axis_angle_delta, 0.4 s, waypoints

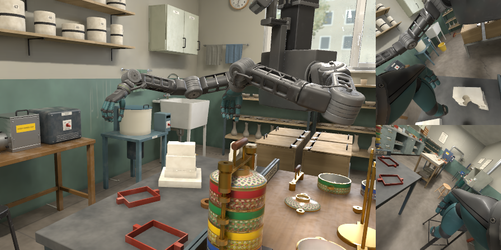R 776 -275 210, 10 9 -99, 85 51 13, 38, tips 15 20 124, 21 73 126, 4 73 125, -13 74 122. L 379 56 246, -2 0 -100, 28 96 -1, 56, tips 15 -11 124, 21 -82 125, 4 -82 125, -12 -83 122. Base. Camera 1131 1016 424, -48 -86 -18, -87 48 3

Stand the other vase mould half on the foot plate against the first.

right position: 0.0 0.0 0.0; thumb: 0.0 0.0 0.0; index: 0.0 0.0 0.0; middle: 0.0 0.1 0.0; ring: 0.0 0.0 0.0
left position: -4.1 -0.3 -2.9; rotation: -0.01 -0.02 -1.00 26.2; gripper: 5.6; thumb: 0.0 0.0 0.0; index: 0.0 0.0 0.0; middle: 0.0 0.0 0.0; ring: 0.0 0.0 0.0
base: 0.0 0.0 0.0
